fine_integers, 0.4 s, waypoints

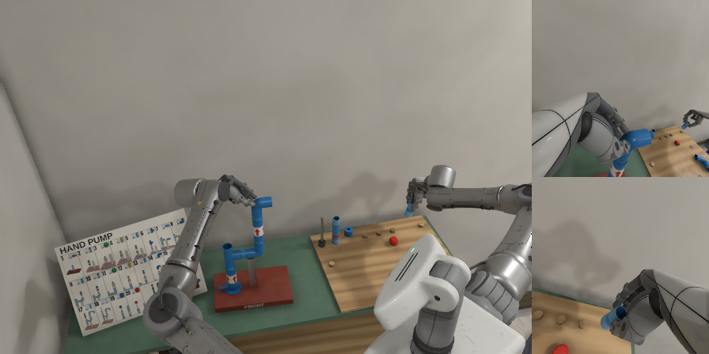R 611 -699 154, 13 12 -98, 75 -66 2, 19, tips 15 31 134, 26 67 135, 7 66 136, -11 46 61. L 755 -102 398, -35 -61 -71, -87 49 0, 12, tips 16 -37 134, 26 -64 135, 6 -65 135, -11 -44 71. Base. Camera -209 504 1300, 67 -46 -58, -60 -80 -6
61083,-69904,15362,-28019,-12768,-2574,1863,1545,3146,13379,2555,6671,13498,663,6586,13550,-1081,4562,6066,75469,-10225,39819,12165,-20945,5029,1194,1625,-3657,13411,2552,-6440,13547,640,-6502,13519,-1071,-4368,7101,0,0,0

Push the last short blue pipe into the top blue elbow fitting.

62294,-61010,20581,-26107,-13326,-6232,419,1744,5443,12678,2400,5736,13191,606,5367,13040,-1079,4702,6035,75272,-10494,39432,12192,-20972,5059,1209,1606,-3644,13413,2553,-6454,13552,639,-6514,13525,-1069,-4327,7048,-5,-5,-6
